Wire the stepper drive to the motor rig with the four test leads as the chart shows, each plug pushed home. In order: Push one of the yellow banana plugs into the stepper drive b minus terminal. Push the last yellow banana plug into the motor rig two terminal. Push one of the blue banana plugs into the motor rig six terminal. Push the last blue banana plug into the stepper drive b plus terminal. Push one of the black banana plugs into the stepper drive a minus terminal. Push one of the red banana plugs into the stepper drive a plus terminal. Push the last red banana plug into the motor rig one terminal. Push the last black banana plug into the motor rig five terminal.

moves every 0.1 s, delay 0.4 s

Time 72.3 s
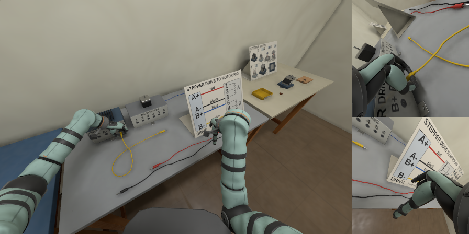C546 R544612333500600500504500600061t513489603i513589604m505537563e550620259 L426639351500600500413500451001t515472591i516453591m505462553e395597270

L500498502
L500498501
L500498501
hold
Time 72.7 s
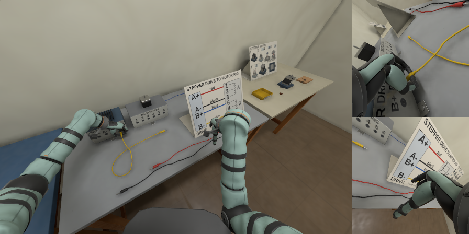C546 R544612333500600500504500600061t513489603i513589604m505537563e550620259 L426640352500600500413500451001t515472591i516453591m505462553e395597271

hold
hold
L500498499502501501500t501486492i503513491
L500497500504501503500t502479487i504519485
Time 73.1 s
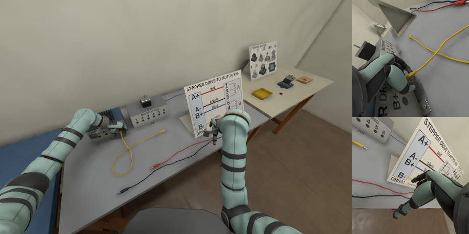C546 R544612333500600500504500600061t513489603i513589604m505537563e550620259 L425640353500600500413500451001t515472591i516453591m505462553e396597272

L499496501506500504500t503479486i505519484
L499496501508500504500t503478487i505520484
L498497502509500505500t502479487
L497498505510500505500
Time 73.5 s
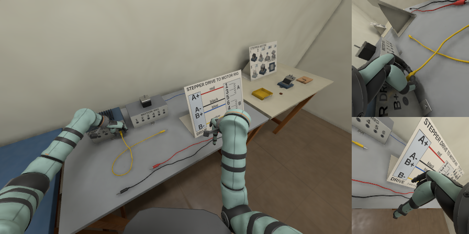C546 R544612333500600500504500600061t513489603i513589604m505537563e550620259 L425640353500600501412500452001t515472590i516453591m505462553e396597271

L497498506510500505500
L496497506509500505500
L495497508508500505500
L495497509507500504500
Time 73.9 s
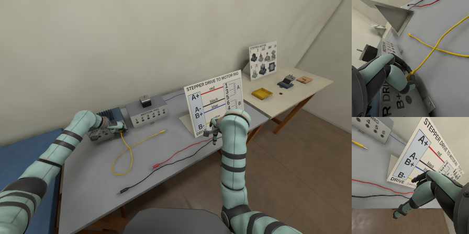C546 R544612333500600500504500600061t513489603i513589604m505537563e550620260 L424639354493599512412500452000t516471590i516453592m505462553e395599269

L495497510i505521482
L495497509t501478486i505521484
L495497509
L495497509
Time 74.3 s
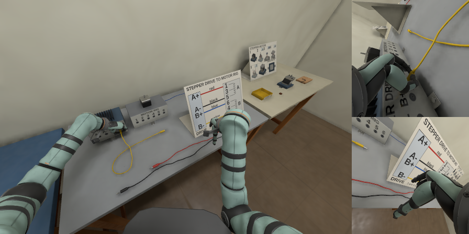C546 R544612333500600500504500600061t513489603i513589604m505537563e550620261 L423639357486596525412500452000t517471590i516453592m505462553e395601267

L495497508
hold
hold
hold
